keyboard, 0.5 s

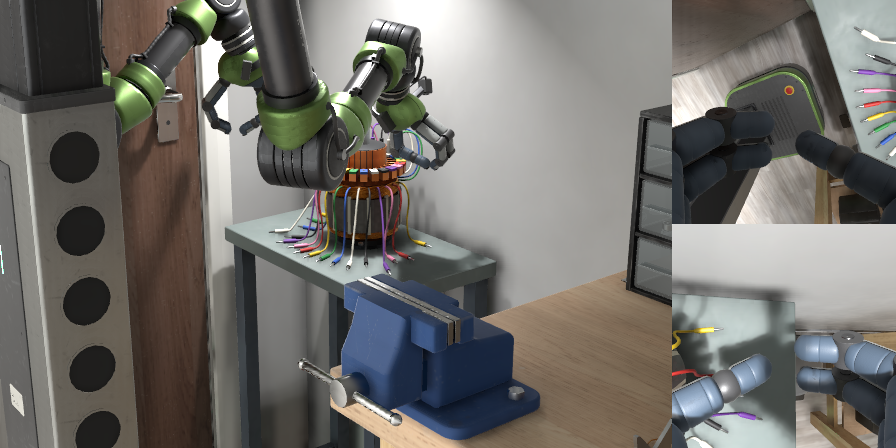R 161 506 1811, 53 84 5, 62 -35 -70, 14, tips 0 -16 129, 12 15 131, -12 15 131. L -179 463 1876, -19 98 -4, 97 19 13, 13, tips 0 16 130, 12 -14 131, -12 -14 131. Base. Camera 672, 0 32 95, 100 1 0

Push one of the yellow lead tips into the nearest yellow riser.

R> a1 f13 w2 k3 q29 l15 x1
